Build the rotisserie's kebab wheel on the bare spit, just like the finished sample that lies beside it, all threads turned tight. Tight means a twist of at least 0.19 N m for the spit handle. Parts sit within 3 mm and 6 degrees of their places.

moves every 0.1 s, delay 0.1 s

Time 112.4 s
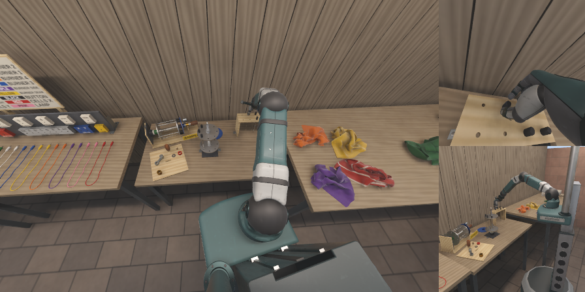C555 R554684454482598510539497592012t515527624i516566625m507543574e544584348

hold
hold
hold
R501499499
Rt500504500i500497500
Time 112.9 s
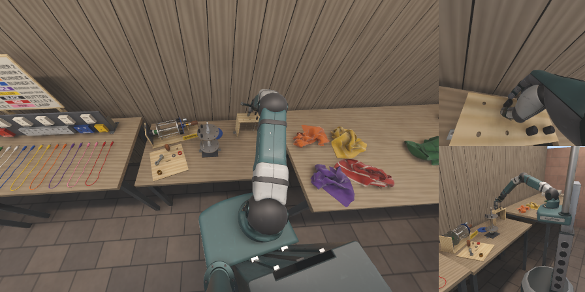C555 R554686454482598511540497592012t515527624i516566625m507543574e544585349

R501499499
Rt500504500i500497500
Rt500504500i500497500
Ri500497500
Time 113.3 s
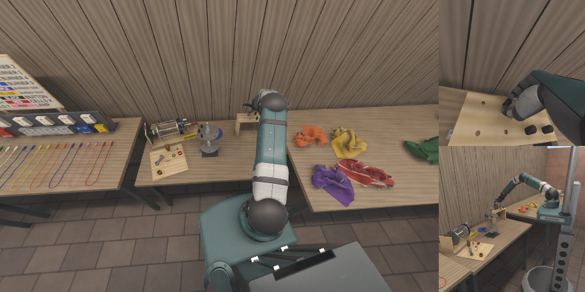C555 R555685453482598511540497592007t516531624i516563625m507543574e545585349

Rt499504500i500496500
Rt499504500i500496500
Rt499500500i500499500
Rt501505498i501496498m500500499
Rt501510497i501491497m500500497
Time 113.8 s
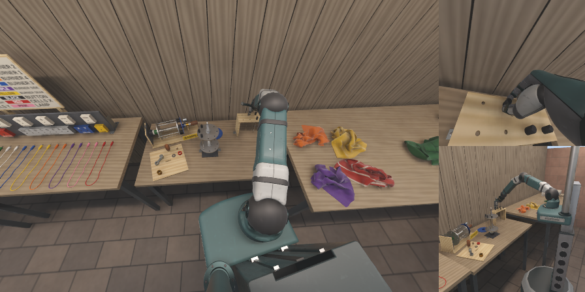C555 R555685454482598511540497592003t515534625i515560626m507543574e545585349

Rt502512496i502489496
Rm500500497
Rt501512496i502489496m500500497
Rm500500497
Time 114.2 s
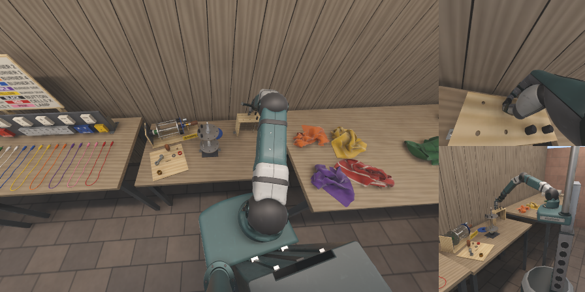C555 R555685453482598511540497592001t516536624i516559625m507543571e545585349

Rm500500497
R500498500
R500489500m500500497
R500477500
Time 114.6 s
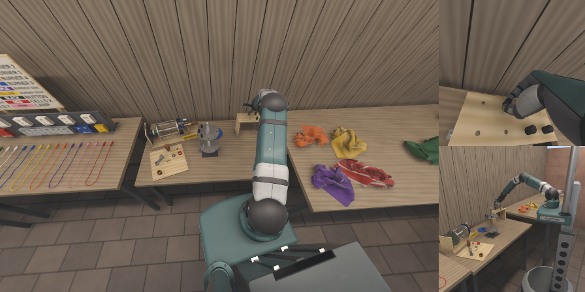C555 R555685453482598511540497592001t515536624i516559625m507544568e545585349

R500463500m500500497
R500452500
R500448499
R500447499m500501498
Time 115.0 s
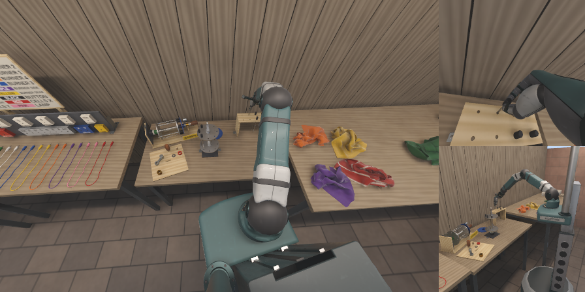C555 R555670454482598511540496592001t515536624i516559625m507544564e544576345

R500446500
R497447500
R486455494500498500500
R473465487500496500500
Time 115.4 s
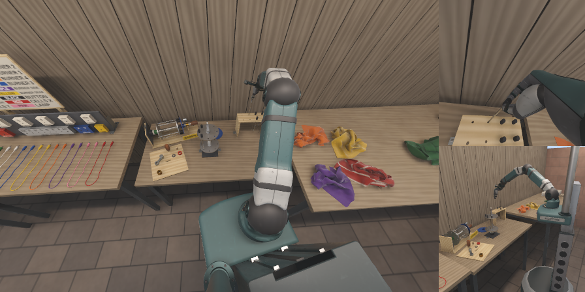C555 R554647453482598511540497592001t515536624i516559625m507545563e543565338

R462475482499494500500
R456483478499493500500
R453486477500493500500
R452486477500492500500
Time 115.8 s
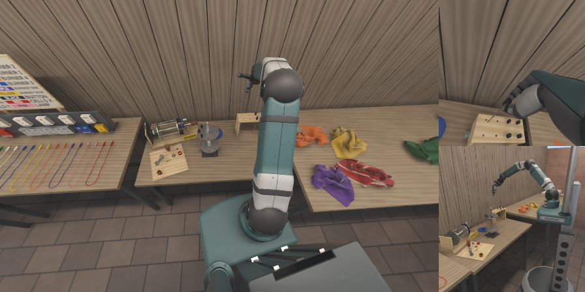C555 R540635446482598510532496595001t515536624i516559625m507545563e537554329

R452486478500492500500
R452487478499492500500
R451487477499492500500
R451488476500491500500
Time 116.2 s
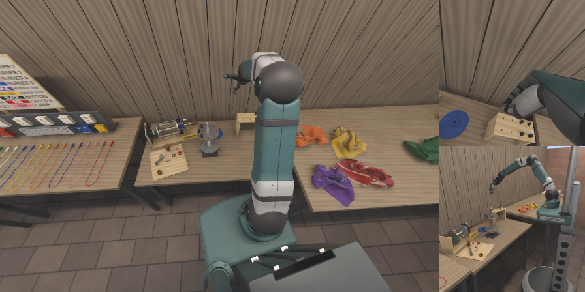C555 R519629436481598508521496598001t515536624i516559625m507545563e530547320

R451490476500491500500
R450493476499491500500
R451498475499491501500
R454503475500491501500
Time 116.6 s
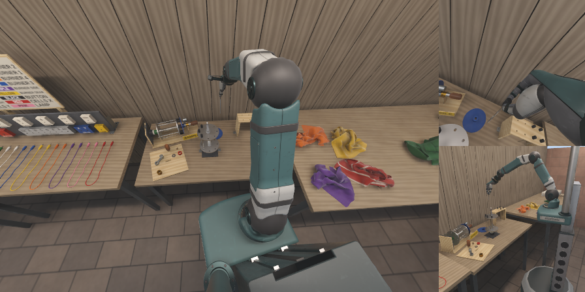C555 R498624425480598505507496600001t515536624i516559625m507545563e525542313

R462505479500493500500t502511496
R471507484499494500500
R483505491
hold
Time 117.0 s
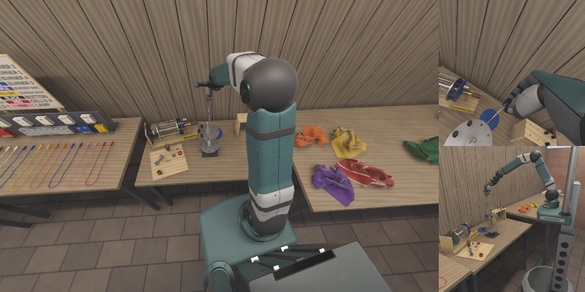C555 R483626416480598503496496600001t516536624i516559625m507545563e521540309

R498500499
hold
hold
hold
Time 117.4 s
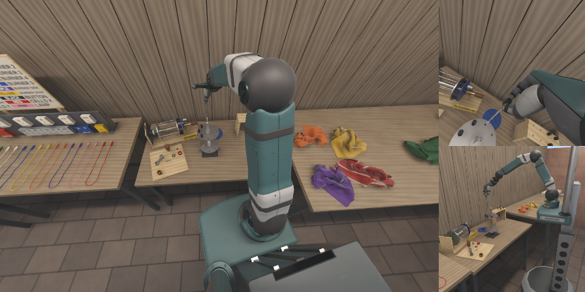C555 R481627415480598502495497600001t516536624i516559625m507545563e520540309

R500506500
R500512500501500500500
R500515501
R500515501
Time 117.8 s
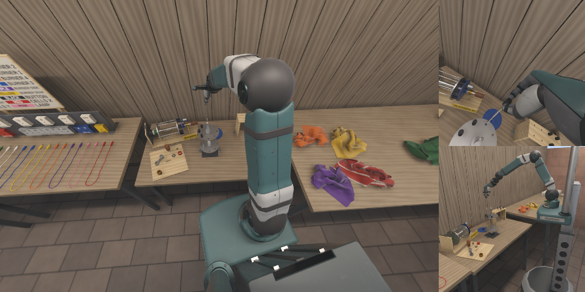C555 R481629415480598503495496600001t516536624i516559625m507545563e520541309

R501513500
R501510500
R500506499
hold
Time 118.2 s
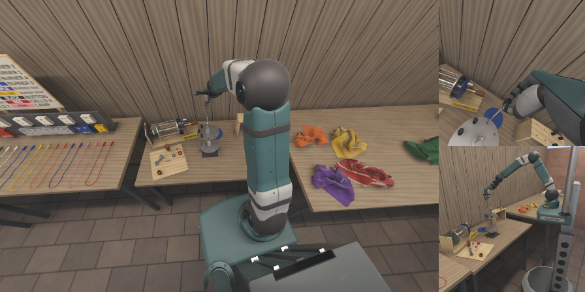C555 R481635415480598503495496600001t516536624i516559625m507545563e519542312

R500500500
hold
R500501500
R501510500
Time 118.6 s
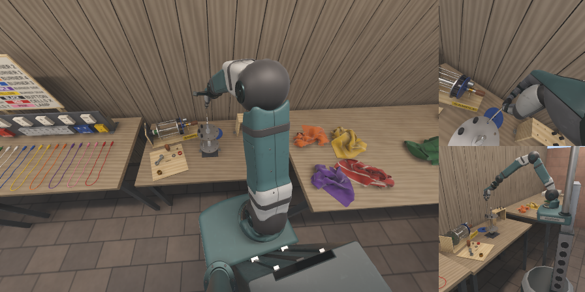C555 R481636415479598503495496600001t516536624i516559625m507545563e519542312

R501520501
R500531501501500500500
R500539500
R500542500
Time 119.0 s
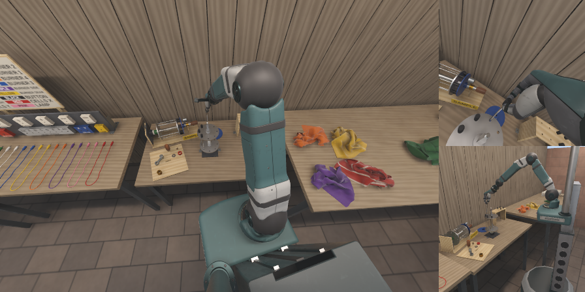C555 R481646415479598504495495600001t516536624i516559625m507545563e518545316

R500540500
R500533500
R501523500
R501512500
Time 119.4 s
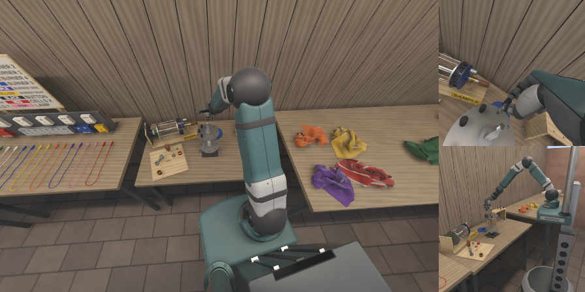C555 R481662415479598504495495600001t516536624i516559625m507545563e516551324

hold
hold
hold
R500506499499500500500
R500513499
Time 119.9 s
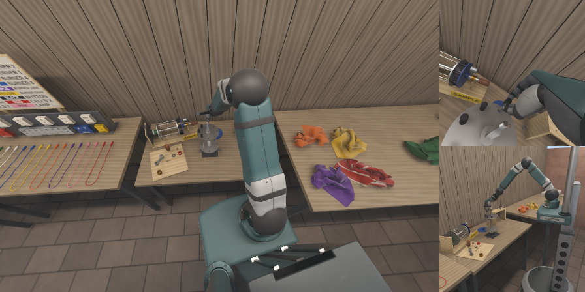C555 R481664416479598504495495600001t516536624i516559625m507545563e515553325

R499515499
R500512500
R500507500
hold
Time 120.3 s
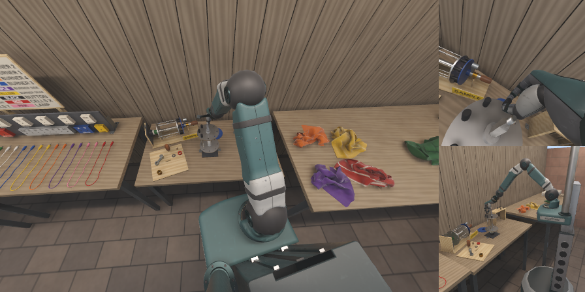C555 R481670415480598503495496600001t516536624i516559625m507545563e514556328

R500500500
hold
hold
hold
R500504500
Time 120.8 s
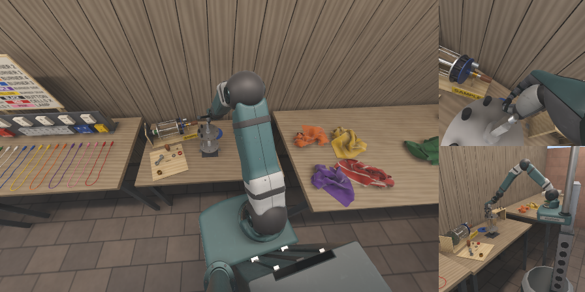C555 R481671415480598503495496600001t516536624i516559625m507545563e514556328

R501509500t502509498i501492498
Rt500503499i500497499
R500502500t500499500i500501500
Rt500497500i500503500
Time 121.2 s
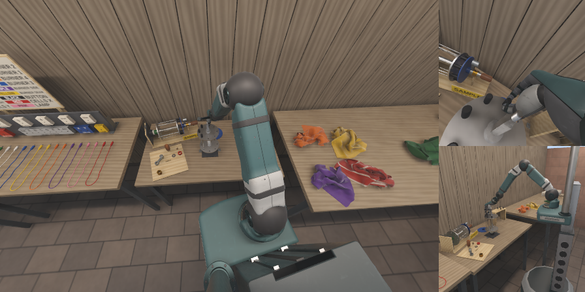C555 R481673415480598503495496600002t516535624i516560625m507545563e514557329

Rt500497500i500503500
hold
Rt500497500m500499503
Ri500501500m500499504
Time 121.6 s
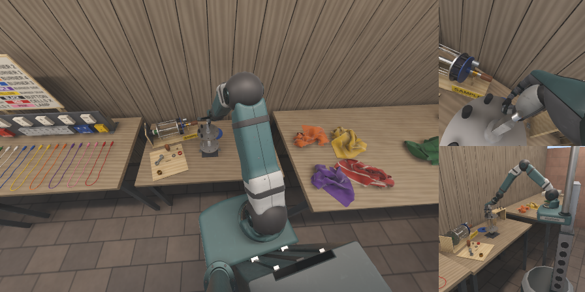C555 R481673415480598503495496600007t516532624i516563625m507545563e514557330

Rt500497500i500502500m500498506
Rt499498500m499500507
hold
Rm500501504
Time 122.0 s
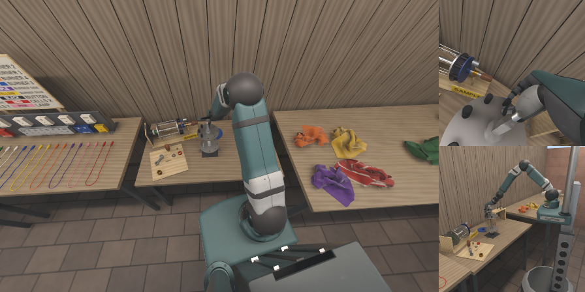C555 R481673415480598503495496600010t515529624i516565625m506543570e514557330

Ri499500500m500500502
R502499500m500500502
R511495501500502500500m500500502
R522490503500504499500t500499500i500501500
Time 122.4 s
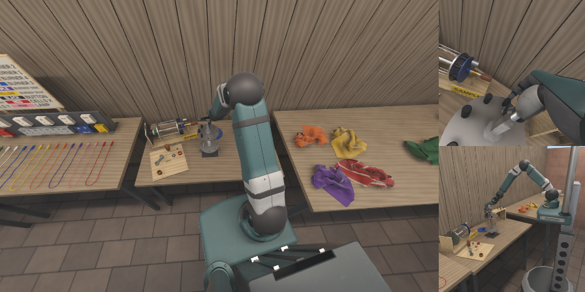C555 R482673415480598503495496600011t515529624i515565625m506543573e514557329

R533488507500504498500
R541488511500505498500
R546492515500506497500
R550497518500505496500
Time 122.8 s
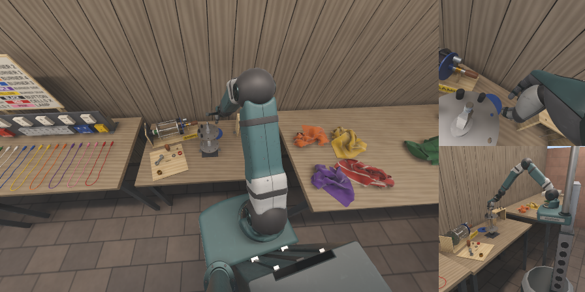C555 R497668419482598505503496600012t515528624i515566625m507543574e520554328

R552501519500505496500
R553503519500505496500
R553505518500505496500
R553506518499504496500
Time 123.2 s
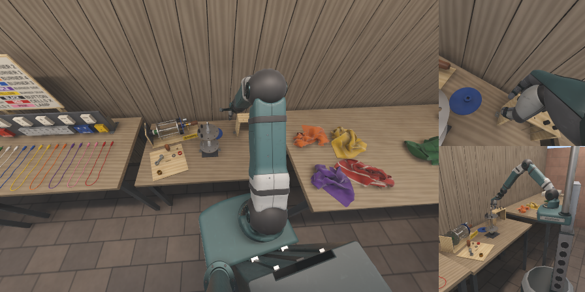C555 R519668427488599505510496599012t515528624i515566625m507543574e528556331

R553507518499504496500
R553507518500504496500
R552508517500504496500
R552509517499504496500
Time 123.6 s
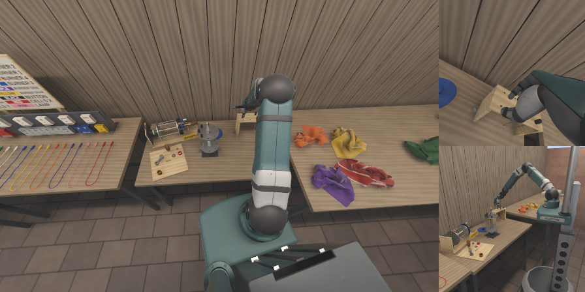C555 R542672435495600505516496599012t515528624i515566625m507543574e537562336

R552510516499503496500
R549513514499503496500
R537518510500502497500
R524522506
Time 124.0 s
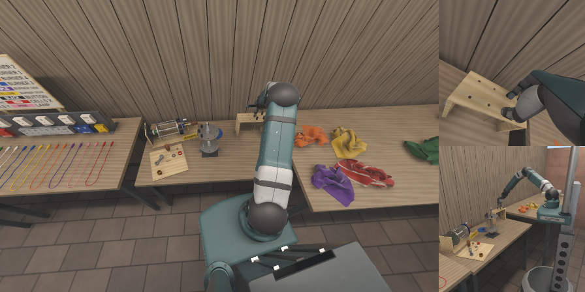C555 R563677442500600503521498598012t515528624i515566625m507543574e546571342

R512521502500501499500
R504517500
R501509499
hold
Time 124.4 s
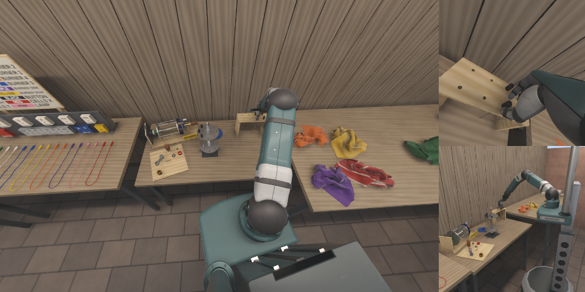C555 R567685443501600502521497598012t515528624i515566625m507543574e549578345

hold
hold
R500499499
R500499497t500504500i500496500
hold
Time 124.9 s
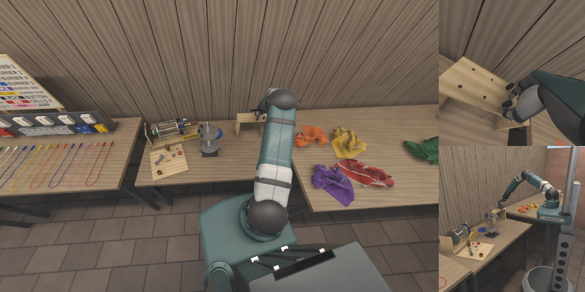C555 R567685442501600503521497598012t515528624i515566625m507543574e549578345

Rt500504500i500496500
Rt500503500i500496500
Rt500503500i500496500
Rt500503500i501496500
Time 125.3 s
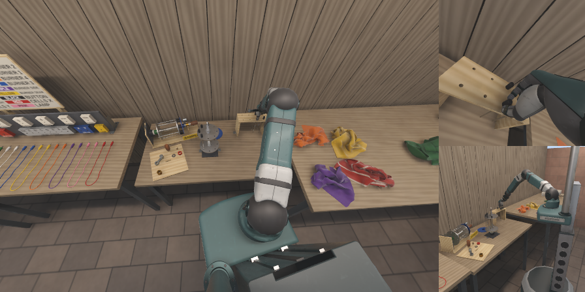C555 R567685442501600503521497598005t515532624i515562625m507543574e549578345

Rt500503500i501495500
Rt500501499i500497499
Rt501506498i501493497m500500498
Rt501511496i502489495m500500497
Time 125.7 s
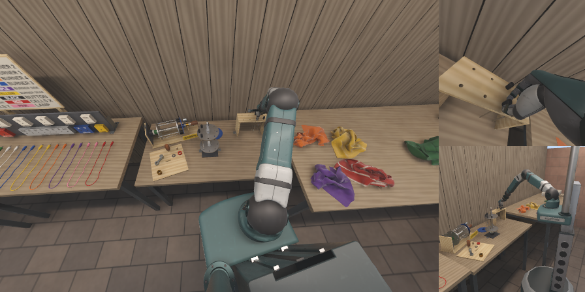C555 R567685442501600503521497598003t515533624i516559626m507543574e549578345

Rt501513496m500500497
Rm500500497
Ri501490497m500500497
Rm500500497
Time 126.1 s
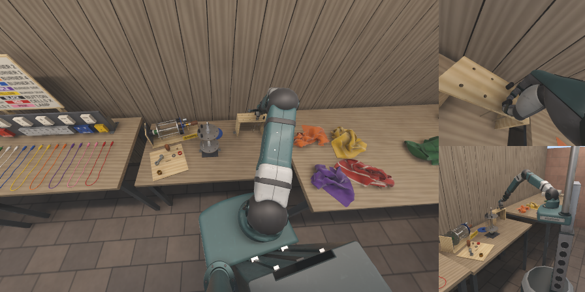C555 R567685442501600503521497598001t515534624i516558625m507544571e549578345

Rm500500497
R500498500
R500489500t502511497m500500497
R500478500
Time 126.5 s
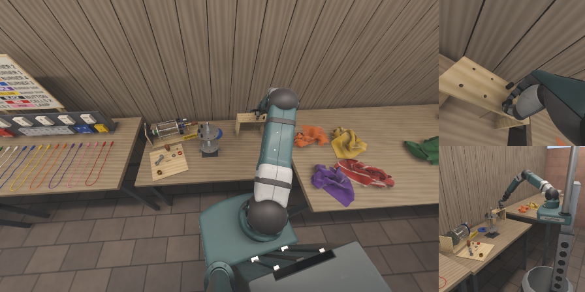C555 R567685442501600503521497598001t515535624i516558625m507544568e549578345

R500465499m500500497
R500455499
R500450500
R500449500m500501498
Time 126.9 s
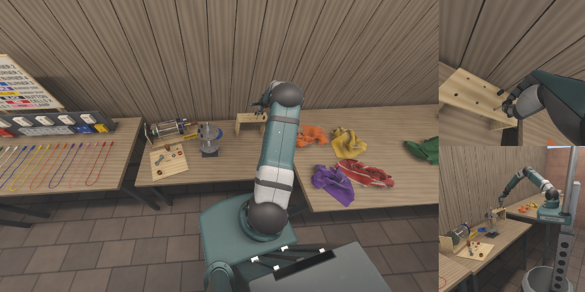C555 R567671442501600503521497598001t516535624i516558625m507544564e548569340

R500448500
R499449499
R491454494500499500500
R481461487500497500500
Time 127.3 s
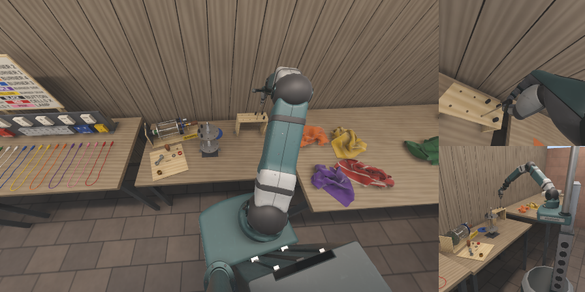C555 R567651442501600503521497598002t516535624i516558625m507545563e547559333

R469473480500495500500
R461484475500494500500
R458489472499494500500
R457490472499493500500
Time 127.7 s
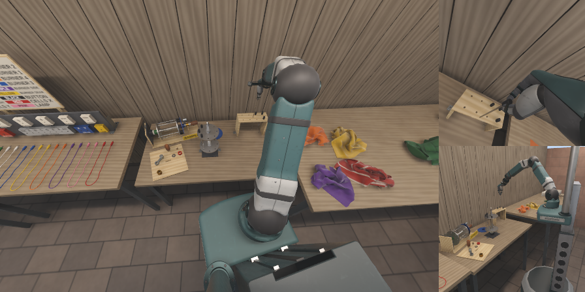C555 R555635434501600504515496599002t516535624i516558625m507545563e541549322

R456489472500493500500
R455489472500493500500
R456489472499492500500
R456490472499492500500
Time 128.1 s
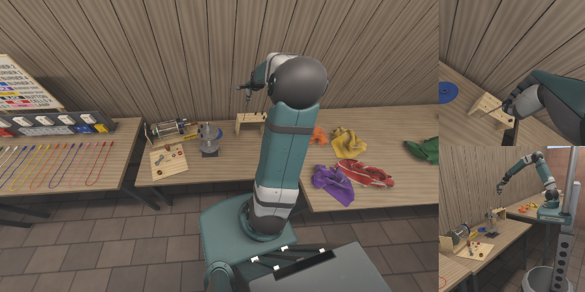C555 R537630421501600504504496600002t516535624i516558625m507545563e535540310

R455490472499492501500
R455490472499491500500
R454491471499490500500
R454492471500490501500
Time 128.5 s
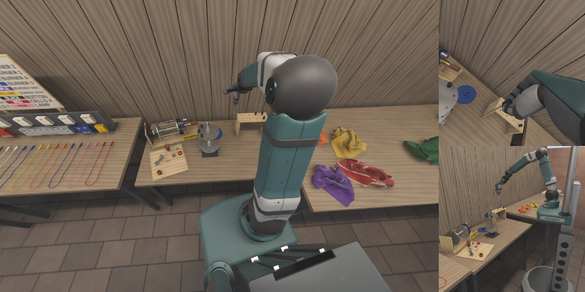C555 R518626409501600504491496600002t516535624i516558625m507545563e530535299

R454495472500490501500
R453498473499490500500
R453502474499489500500
R454506475500489500500
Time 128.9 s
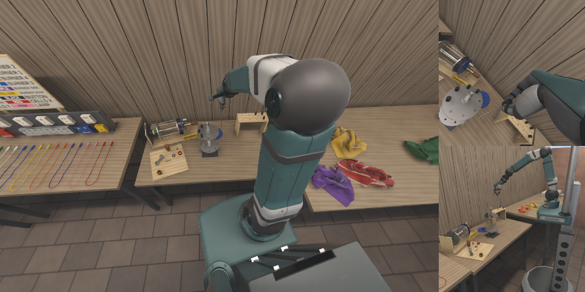C555 R499623396500600504476496597002t516535624i516558625m507545563e528533290

R461508479500491501500
R470508485500494501500
R482505492
R493502497499499500500
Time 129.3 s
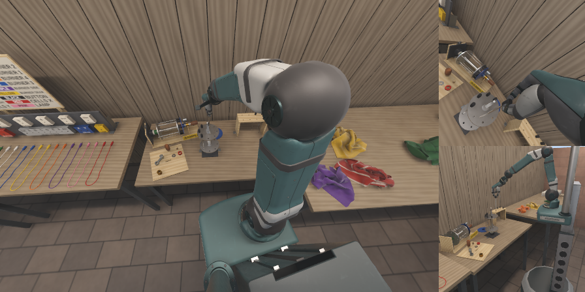C555 R484626388499600504464496593002t516535624i516558625m507545563e526532288

hold
hold
hold
hold
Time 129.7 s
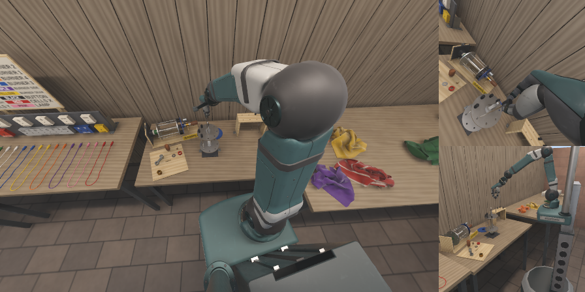C555 R482627387499600503463496593002t516535624i516558625m507545563e525532288

R499506501
R498512502
R498515502
R499515501
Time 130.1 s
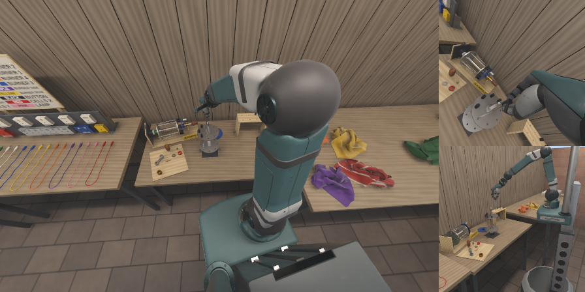C555 R482630387499600503463496593002t516535624i516558625m507545563e525533290

R500512501
R500510500
R500506500
hold
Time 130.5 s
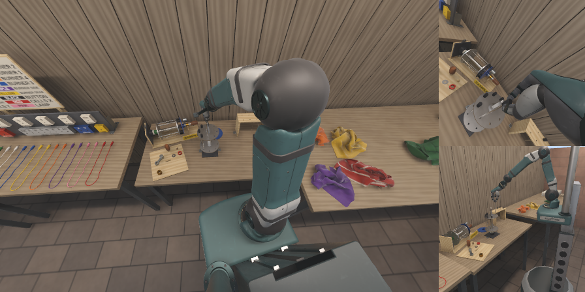C555 R482635388499600503463497593002t516535624i516558625m507545563e523534293

hold
R501510500
R501521500
R500532500
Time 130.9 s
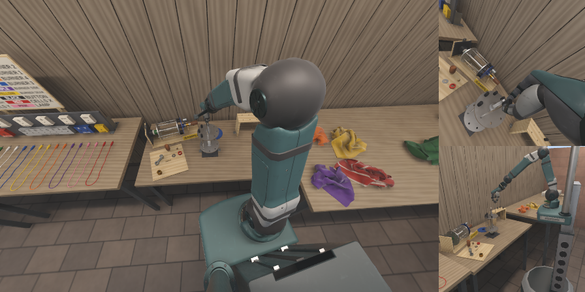C555 R482639388499600503463496593002t516535624i516558625m507545563e523534294

R500539500501499500500
R500541500
R500540500500500500500
R500533500
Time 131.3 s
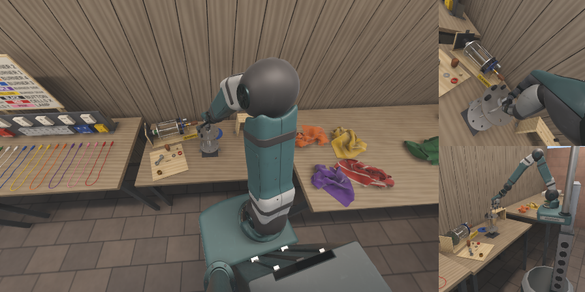C555 R482655388499600504462496592002t516535624i516558625m507545562e519538304

R501523499
R501512499
hold
hold
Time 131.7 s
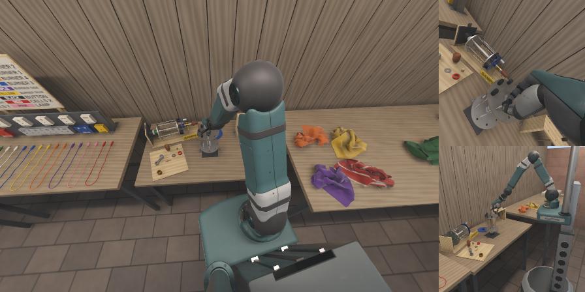C555 R482664388499600504462496593002t516535624i516558625m507545562e516542311

hold
R500506500
R500512500
R500514500
R500513500
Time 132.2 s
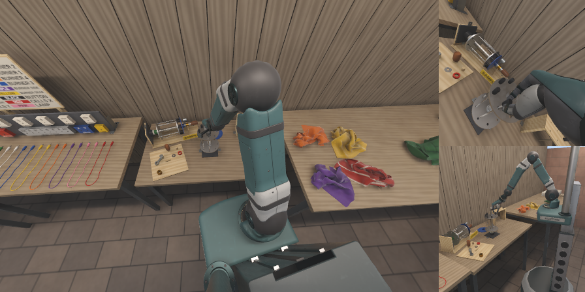C555 R482667388499600504462496593002t516535624i516558625m507545562e516544313

R500507500t500511496i502489496
hold
hold
R501505499
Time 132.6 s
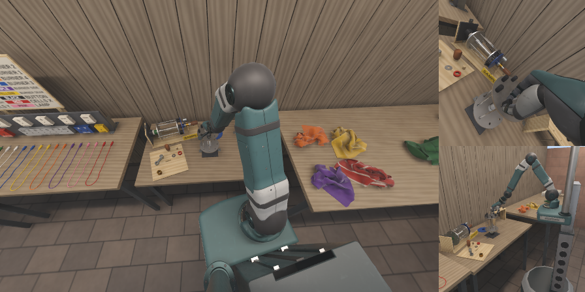C555 R482670388499600504462496593002t515535624i516558625m507545562e515545315

R501510500t501508497i501492497
R500508500t500503499i500497499
Rt500499500i500501500
Rt500497500i500503500
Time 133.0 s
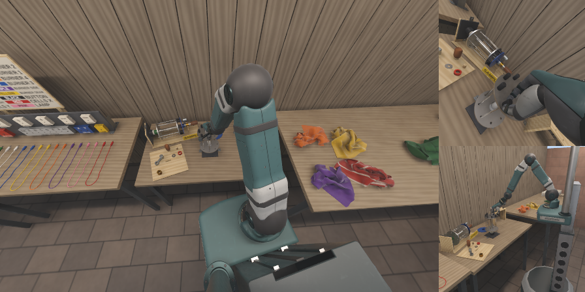C555 R482673387499600504462496593002t515534623i516558625m507545562e514547317

Rt500496500i500504500
hold
Ri499503500m500499503
Rm500499504
